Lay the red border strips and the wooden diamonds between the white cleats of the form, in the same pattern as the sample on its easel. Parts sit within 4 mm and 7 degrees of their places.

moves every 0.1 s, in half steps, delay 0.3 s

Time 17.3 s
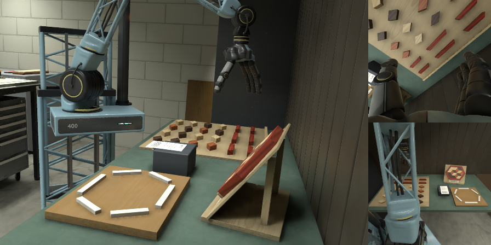C512 R556531574500600500589500545152t500408676i530590678m500590678r470590678e448421566

hold
Ri500503499r500503499
Ri500513494r500513494
Ri500520490r500520490
Ri500527483r500527483
Ri500521485r500521485
Ri500513490r500513490
Ri500507494r500507494
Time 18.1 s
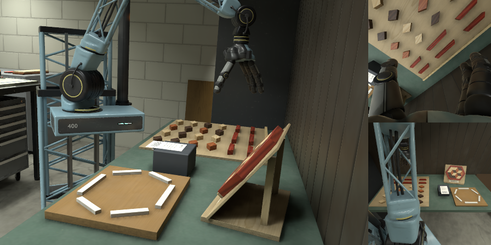C512 R556531574500600500589500545152t500408676i530606671m500590678r470606671e448421566

hold
hold
Rt500504500m500497500
R500498500t500507500i500502498m500493500r500502498
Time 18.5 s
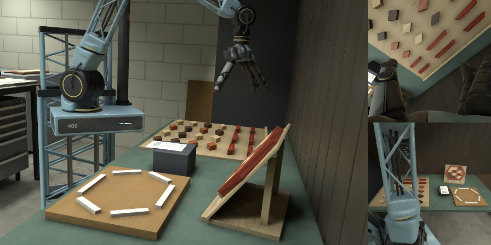C512 R556531574500600500589500545152t500407676i530623658m500590678r470623658e448421566

Rt500510500m500490500
Rt500510499m500490499
Rt500509499m500490499
Rt500508500m500490500
Rt500507500m500490500
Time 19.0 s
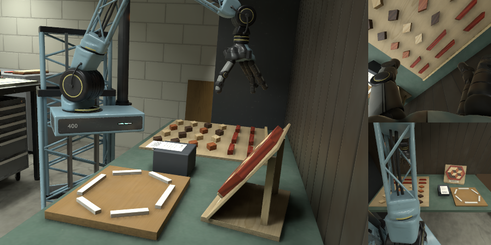C512 R556531574500600500589500545141t500416676i530622660m500581679r470622660e448421566

Rt500506500m500490500
Rt500507500m500489500
Rt500507500m500489500
Rt500508499m500489500 B498500503
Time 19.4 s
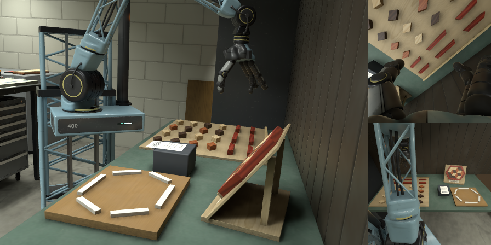C512 R556531574500600500589500545121t500425676i530622660m500569678r470622660e448421566

Rt500509499m500489500 B492500515
Rt500509500m500489498 B484500532
R498498508t500509500m500489492 B477499547
Rt500509500m500489487 B473499554
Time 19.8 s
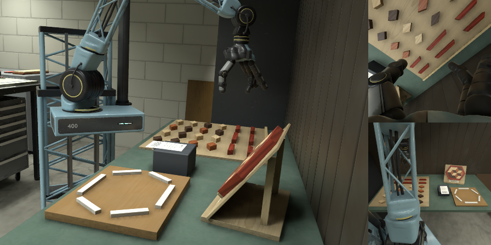C512 R556531574500600500589500545100t500433676i530622660m500556678r470622660e448421566

Rt500509500m500490485 B473499551
Rt500509499m500491490 B478499541
Rt500510494m500491496 B487500526
R500500496t500511489m500490499
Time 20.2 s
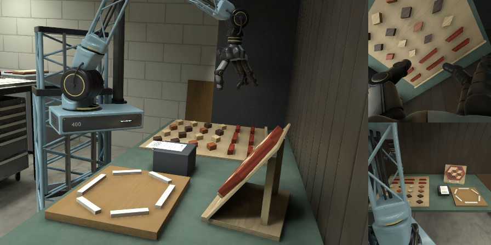C512 R552530606500600500582500557071t500444676i530622660m500538667r470622660e445421585

R502500492t500511485m500489500
Rt500510487m500494499
Rt500509493m500495500
Rt500507497m500497500
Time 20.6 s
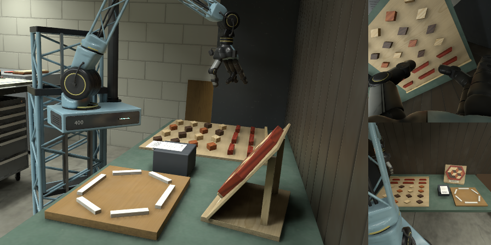C512 R548530621500600500578500562049t500456671i530622660m500528661r470622660e443421590

Rt500506500
Rt500505501
Rt500506501
Rt500505500
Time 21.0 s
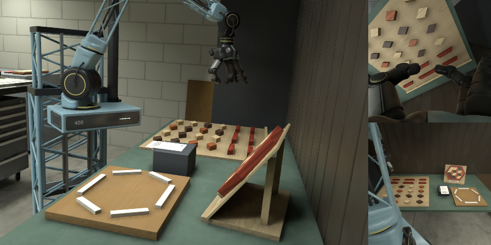C512 R548530620500600500578500562029t500468657i530622660m500521660r470622660e443421590

Rt500505500
R499500497t500501499m500497499
R500506480500502500500t500505497i500500499m500491495r500500499
R502512459500504500500t500502500i500503497m500501500r500503497
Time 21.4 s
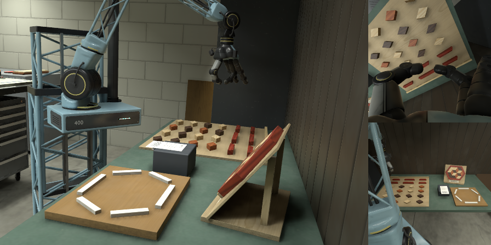C512 R548530620500600500578500562022t500475658i530622660m500520660r470622660e443421590

R503522428500514500500i500505496r500505496
R505530403500524500500i500503497r500503497
R506538384500534500500i500504496m500502501r500504496
R506544375500540500500i500502498r500502498
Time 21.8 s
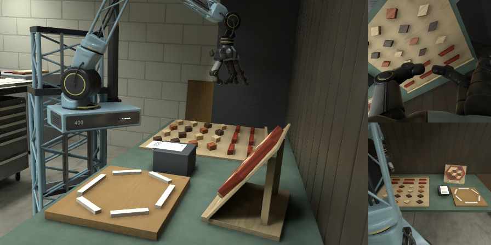C512 R548532616500600500579500561013t500478657i530619662m500515658r470619662e443421589

R506546373500542500500
R504548374498542499500
R505550376498542499500
R506552379498542499500
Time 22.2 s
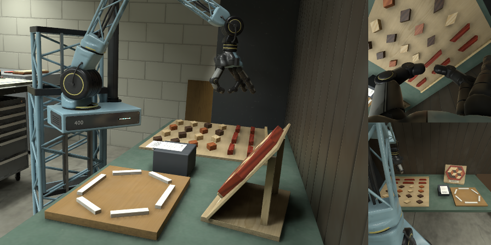C512 R549541589499600501593500538018t500478658i530624657m500520660r470624657e445422582

R506556377498542499500
R505562381498542499500
R504566392499538497500
R505570405499534497500
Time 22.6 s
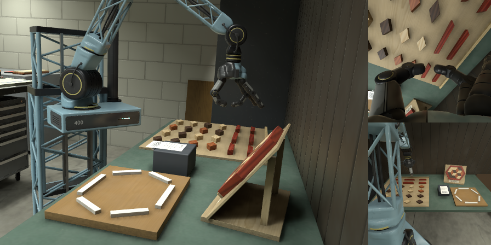C512 R549550567499600501599501511018t500478658i530625657m500520660r470625657e449425576

R503568428498524499500
R502562453498512499500
R501548478498504499500
R499534493
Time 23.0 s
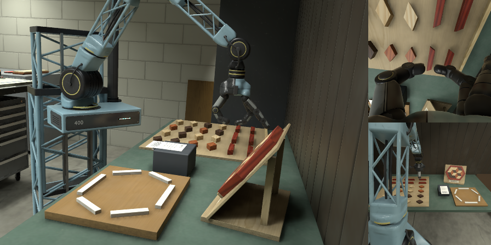C512 R550566541500600500598500480018t500478658i530625657m500520660r470625657e459432566

R500516500
R500506500
hold
hold
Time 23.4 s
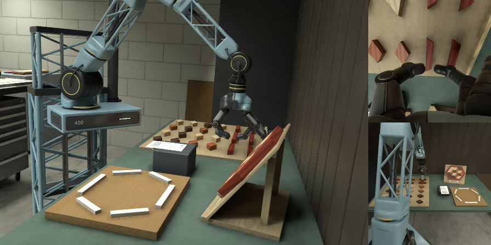C512 R550575537500600500597500477018t500478658i530625657m500520660r470625657e462435564

hold
R499508502
R500516504
R499522506
R499520506
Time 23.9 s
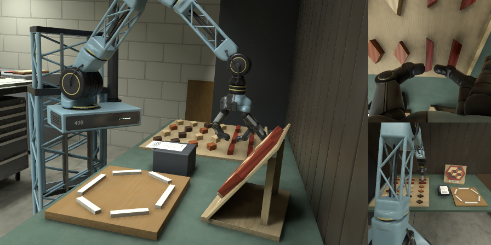C512 R550576537500600500597500477018t500478658i530625657m500520660r470625657e463435564

R499520506501502498500
R502520505
R501522503
R499520502
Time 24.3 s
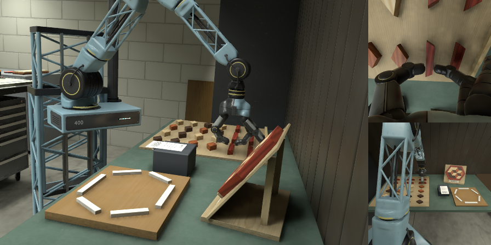C512 R550580538500600500597500477018t500478658i530625657m500520660r470625657e464437564

R499512502
R500504500
hold
Rt500504500m500497500
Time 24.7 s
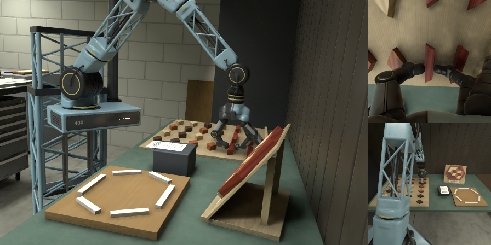C512 R550584539500600500597500476018t500478658i530625657m500520660r470625657e466438563

Rt500505500m500495500
Rt500500499m500499500
Rt500501499i500497502m500497498r500497502
Ri500493506r500493506
Rt500503499i500493506m500496498r500493506
Ri500493505r500493505
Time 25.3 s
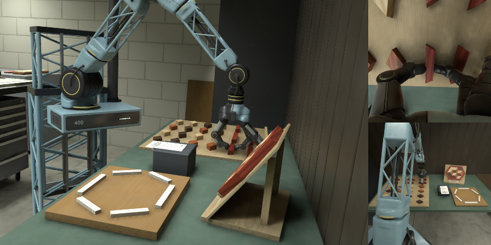C512 R550585539500600500597500476016t500480659i530625657m500519661r470625657e467438563

Ri500492506r500492506
Ri500492505r500492505
Rt500501499i500497502m500498499r500497502
Rt500499500i500504497m500499500r500504497
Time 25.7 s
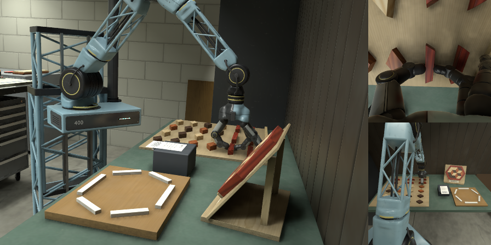C512 R550585539501600500597499476016t500479658i530617663m500518660r470616663e467438563

Rm500501500r500506496
Rt500499500
Rt500499500m500501500
Rt500498500m500502500
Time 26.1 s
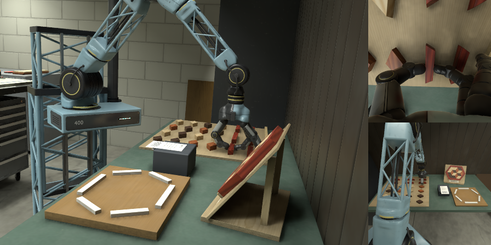C512 R550585539501600500597499476016t500479658i530613666m500519660r470613666e467438563

hold
Ri500502499
R500496500r500502499
R500492500502498501500
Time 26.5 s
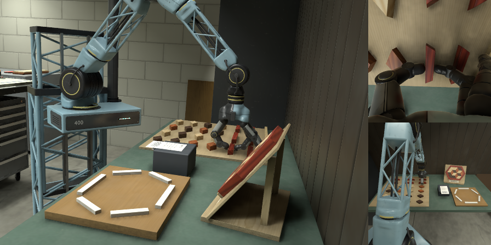C512 R550585539500600500597500476020t500477658i530616664m500521660r470616664e467438563

R500492500t500504500i500509493m500496500r500509493
Rt500505500m500495500r500507494
Rt500505500m500495500
Rt500504500m500495500
